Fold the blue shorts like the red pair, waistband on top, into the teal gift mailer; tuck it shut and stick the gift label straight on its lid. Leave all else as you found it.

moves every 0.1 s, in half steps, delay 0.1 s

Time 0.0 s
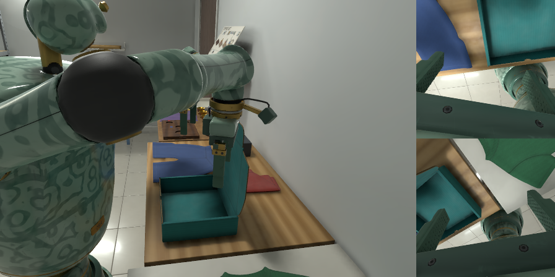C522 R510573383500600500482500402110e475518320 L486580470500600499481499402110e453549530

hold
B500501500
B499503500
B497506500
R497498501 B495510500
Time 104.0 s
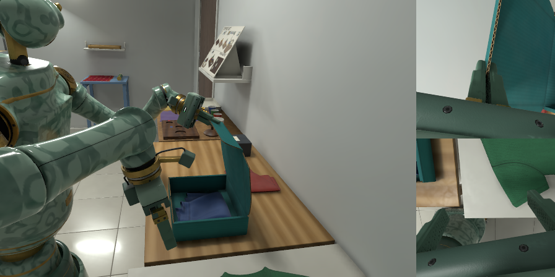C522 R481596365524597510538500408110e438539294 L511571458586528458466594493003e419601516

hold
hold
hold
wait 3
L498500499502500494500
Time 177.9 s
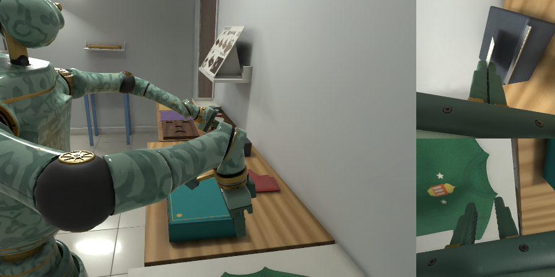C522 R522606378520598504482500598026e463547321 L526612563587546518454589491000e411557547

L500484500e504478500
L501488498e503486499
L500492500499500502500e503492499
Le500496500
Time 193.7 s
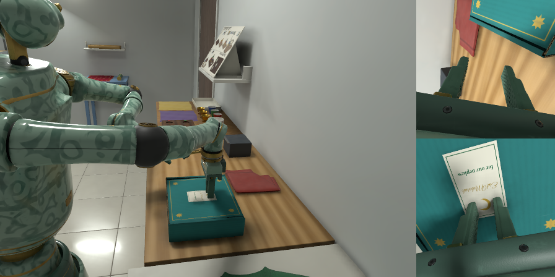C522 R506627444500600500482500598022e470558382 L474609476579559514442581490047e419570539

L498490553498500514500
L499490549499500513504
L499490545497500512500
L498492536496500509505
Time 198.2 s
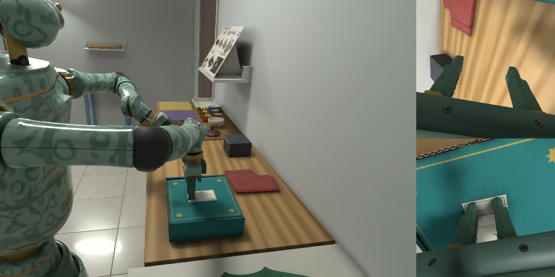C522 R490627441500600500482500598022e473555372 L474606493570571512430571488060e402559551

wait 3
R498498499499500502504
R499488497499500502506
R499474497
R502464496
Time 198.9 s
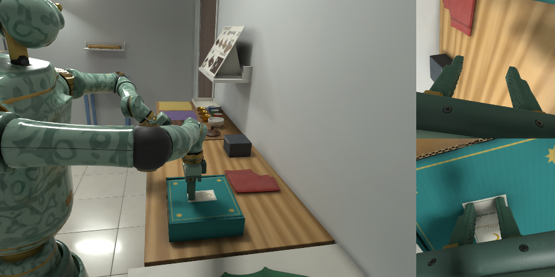C522 R490626441500600500482500598028e473554372 L474606493569571512430571488060e402559551

R502460496
R502458494500500500512
R503460488e501468487
R508460480500500500510
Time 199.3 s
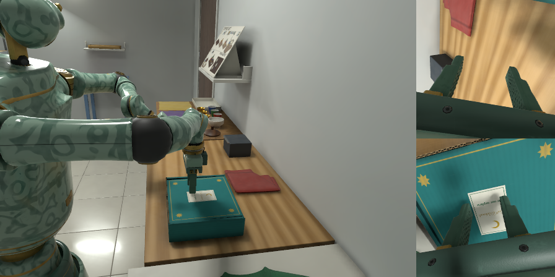C522 R491618440500600500482500598040e473549371 L474606493570571512430571488060e402559551

R510458470
R514458460500500500510
R520458452
R519460447500500500510
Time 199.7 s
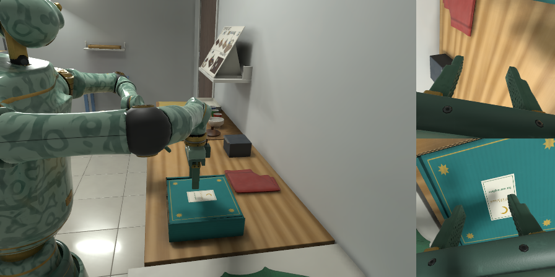C522 R493609433500600500482500598060e473543364 L474606493570571512430571488060e402559551

R519464447
R518472447499500502506
R518478447
R516480446498500499507
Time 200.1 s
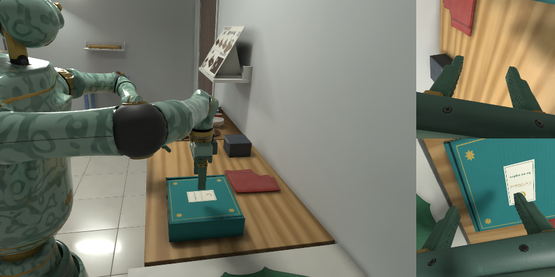C522 R498601422500600501482499598076e473539354 L474606493570571512430571488060e402558551

R515482441
R517484438499500502507
R517484431
R517486433500500500506e486488451
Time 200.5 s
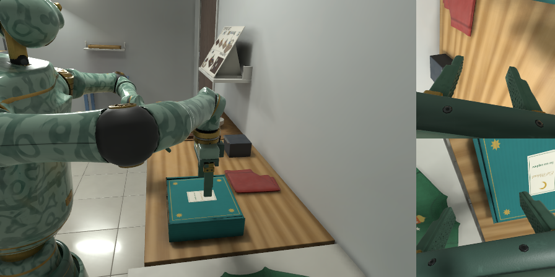C522 R502597409500600500482500598090e471538343 L474606493570571512430571488060e402558551

R516486435e485492453
R514488439500500500507e485496457
R514490445e487498464
R511492457500500500507e491504475
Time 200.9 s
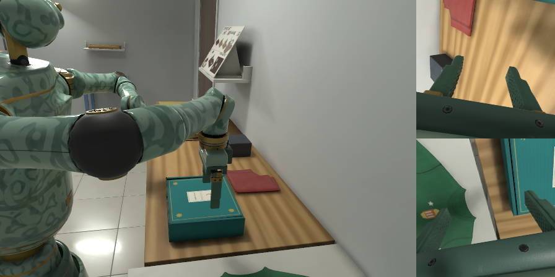C522 R505595395500600501482499598103e468536332 L474606493570571512430571488060e402559551

R507494468e494504482
R504496480
R502498490
hold
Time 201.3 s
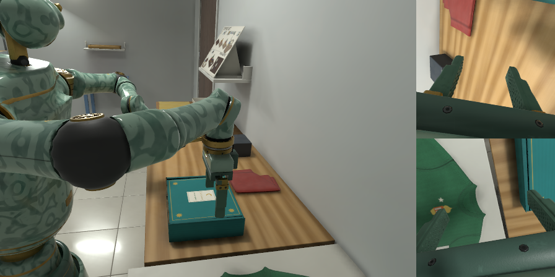C522 R507593388500600501481499598110e466537328 L474606493569571512430571488060e402559551

hold
hold
hold
hold
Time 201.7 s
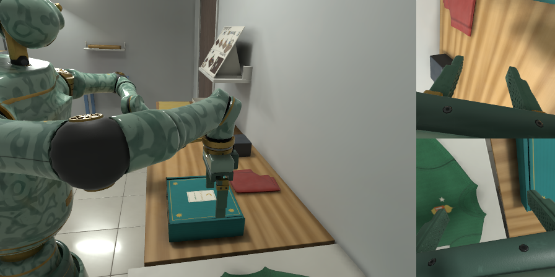C522 R507593387500600501482499598110e466537327 L474606493570571512430571488060e402559551

hold
hold
hold
hold
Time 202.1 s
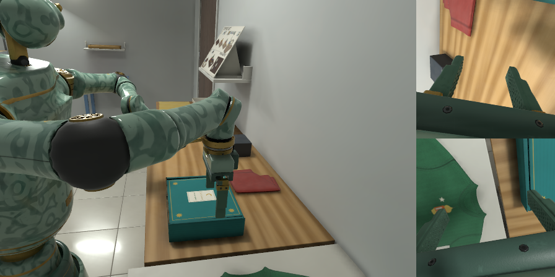C522 R507593387500600501482499598110e466537327 L474606493570571512430571488060e402559551

done
